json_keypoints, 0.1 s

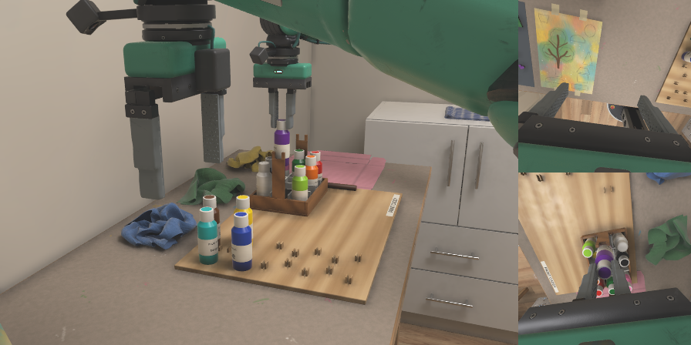R 607 -161 1025, 0 0 -100, 100 0 0, 22. L 509 408 1099, 0 0 -100, 0 -100 0, 110. Base. Camera 264 827 1242, 35 -89 -30, -93 -37 -1
{"right": {"points": [606.5, -161.2, 1145.3, 585.7, -160.6, 1025.2, 627.5, -160.7, 1025.3]}, "left": {"points": [509.7, 408.3, 1219.3, 509.5, 343.1, 1099.4, 509.4, 473.1, 1099.2]}, "base": [0.0, 0.0, 0.000]}

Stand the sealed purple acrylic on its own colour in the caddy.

{"right": {"points": [606.3, -161.3, 1117.8, 589.1, -161.2, 997.8, 623.3, -161.2, 997.8]}, "left": {"points": [509.7, 407.9, 1219.4, 509.5, 342.8, 1099.5, 509.4, 472.8, 1099.3]}, "base": [0.1, 0.2, 0.000]}
